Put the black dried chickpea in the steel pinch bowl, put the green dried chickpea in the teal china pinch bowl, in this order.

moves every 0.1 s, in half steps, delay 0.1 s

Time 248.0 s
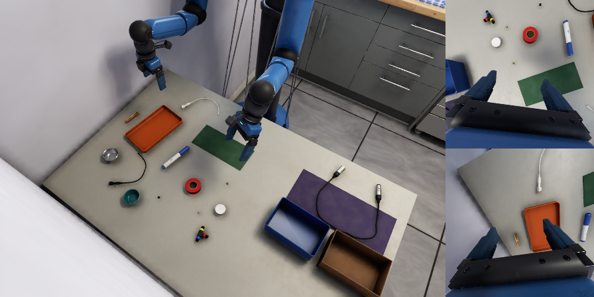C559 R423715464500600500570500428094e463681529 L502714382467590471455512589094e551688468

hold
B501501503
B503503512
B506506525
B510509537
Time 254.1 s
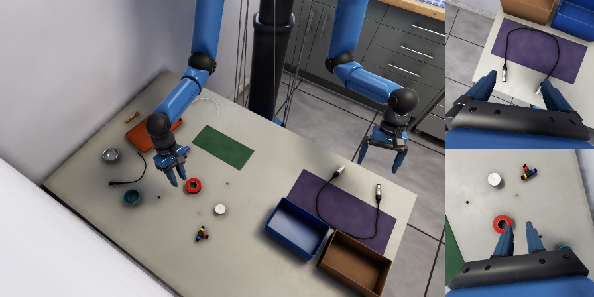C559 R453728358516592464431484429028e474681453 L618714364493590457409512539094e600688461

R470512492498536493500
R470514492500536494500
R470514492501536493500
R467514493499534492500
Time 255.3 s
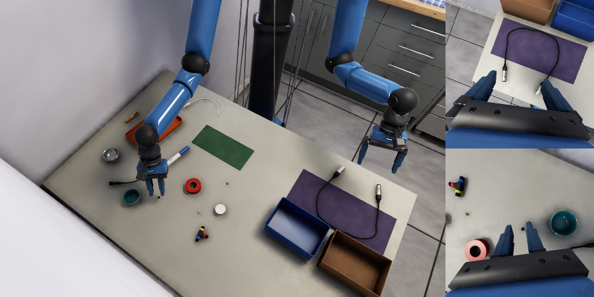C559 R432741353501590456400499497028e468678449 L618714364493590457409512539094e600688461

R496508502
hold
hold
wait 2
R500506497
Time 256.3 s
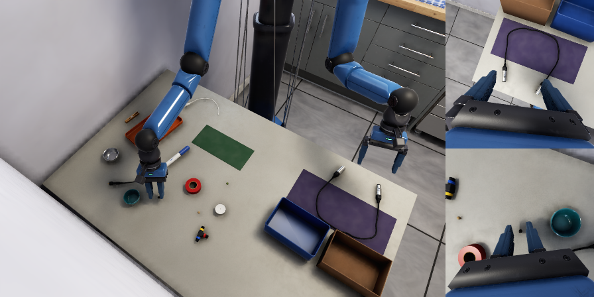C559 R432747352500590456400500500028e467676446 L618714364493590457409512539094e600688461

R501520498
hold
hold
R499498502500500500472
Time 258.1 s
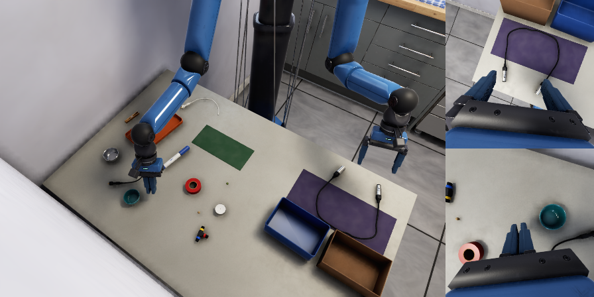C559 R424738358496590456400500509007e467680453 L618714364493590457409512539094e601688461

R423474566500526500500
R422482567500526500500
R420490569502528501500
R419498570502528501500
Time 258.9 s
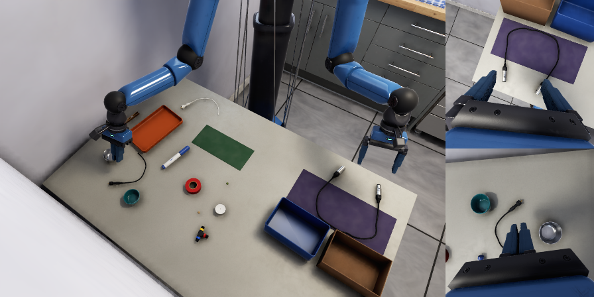C559 R389734388479590461412500547007e461682464 L618714364493590457409512539094e601688461

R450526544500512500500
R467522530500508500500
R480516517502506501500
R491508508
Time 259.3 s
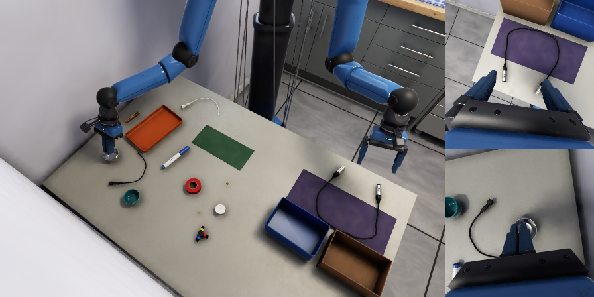C559 R380740396477590463416500554007e458681466 L618714364493590457409512539094e600688461

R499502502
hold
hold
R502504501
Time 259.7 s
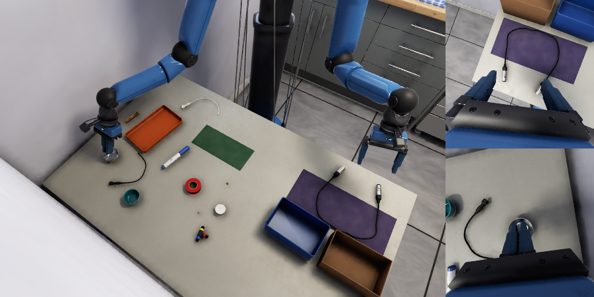C559 R379740397476590464416499555007e457681466 L618714364493590457409512539094e600688461

R502510501
R502520501
R502526501
R500528500
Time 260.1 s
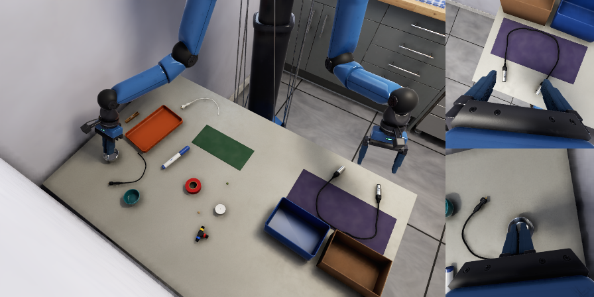C559 R379744397476590464416500555007e457681466 L618714364493590457409512539094e600688461

R500526500
R500522500
R502514501500500500510
R502506501500500500505
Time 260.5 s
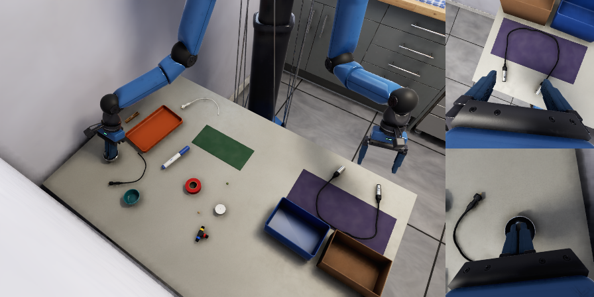C559 R379749397476590464416500555007e457681465 L618714364493590457409512539094e600688461

hold
R500500500
hold
hold
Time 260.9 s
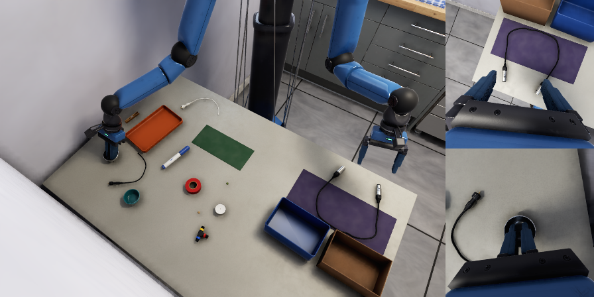C559 R380750397476590464416500555012e457681465 L618714364493590457409512539094e600688461

hold
hold
R500488500
R500478500500500500516
R502470501
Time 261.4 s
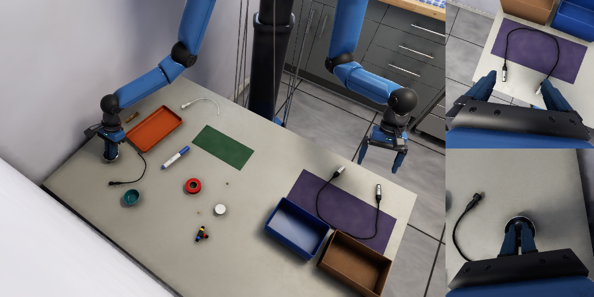C559 R379747397476590464416500555012e457681465 L618714364493590457409512539094e600688461

R506466500500498500500
R524462494500496500500
R543462487500492500500
R568466482500488500500
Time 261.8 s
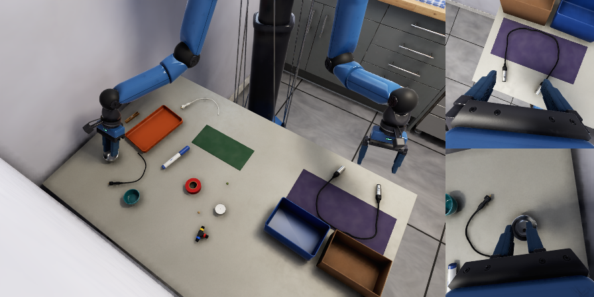C559 R385739396477590463415499552028e461683467 L618714364493590457409512539094e600688461

R585468478500484500500
R597476475500480500500
R601482474498478499500
R603486472500476497500
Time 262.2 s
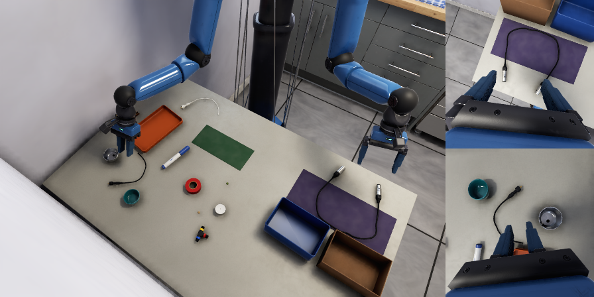C559 R405734390482590460408499540028e471686471 L618714364493590457409512539094e600688461

R601490471501474498500
R603494472501472498500
R606496472500470500500
R606498472500470500500
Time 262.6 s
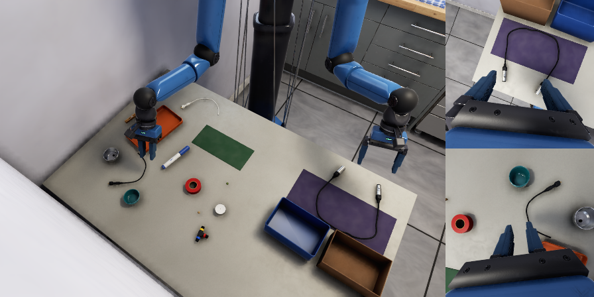C559 R428732384491590458402499520028e478688474 L618714364493590457409512539094e600688461

R604500473501472498500
R603500472500472497500
R603504472498470499500
R603508475500472500500
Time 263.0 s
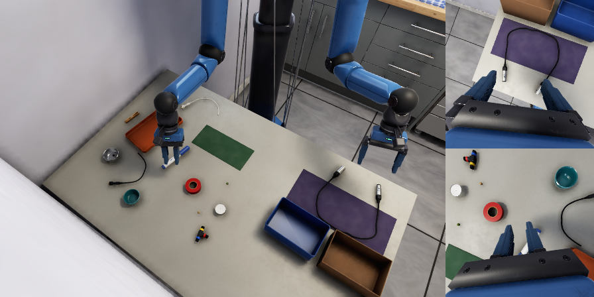C559 R448732379499590457400499501028e482688475 L618714364493590457409512539094e600688461

R603508475501472498500
R601510474501474498500
R603514472500476500500
R601518474498478499500
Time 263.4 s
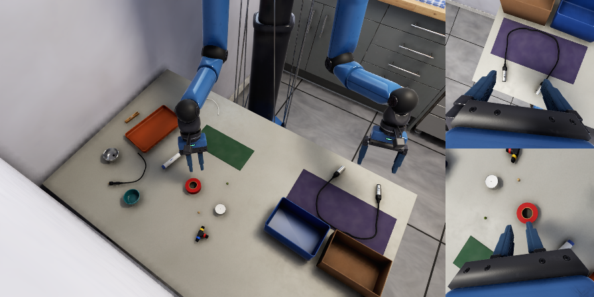C559 R473735372508591459402499479028e485688474 L618714364493590457409512539094e600688461

R596522477500480497500
R583524479501484498500
R567524483500488500500
R544520488498492499500
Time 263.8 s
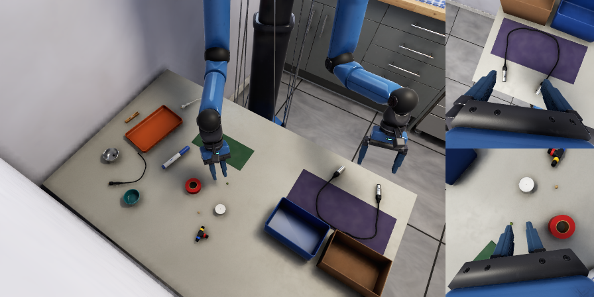C559 R492740367513591460406499467028e487688471 L618714364493590457409512539094e600688461

R526514494
R513506498
hold
hold
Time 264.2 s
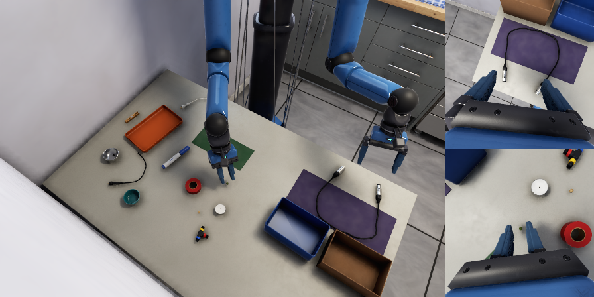C559 R495742367514591460406500465028e488688470 L618714364493590457409512539094e600688461

hold
R501506496
R502516494
R504526493
R504532493
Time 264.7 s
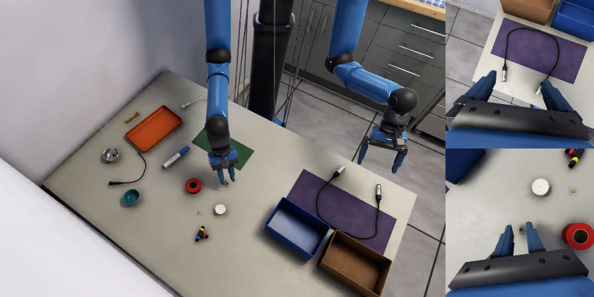C559 R496745366514591460406500465028e488687469 L618714364493590457409512539094e600688461

R501528496
R501520498
R500510500
hold
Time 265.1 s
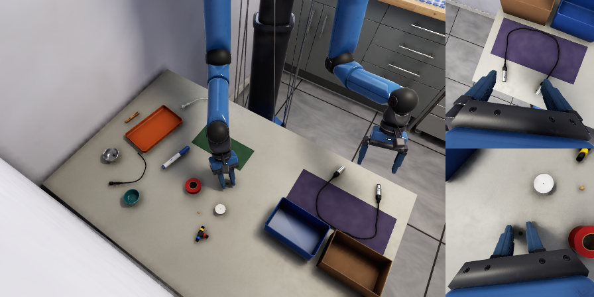C559 R496750365515591460406500465028e488687467 L618714364493590457409512539094e600688461

hold
R499500502500500500472
hold
R500500500
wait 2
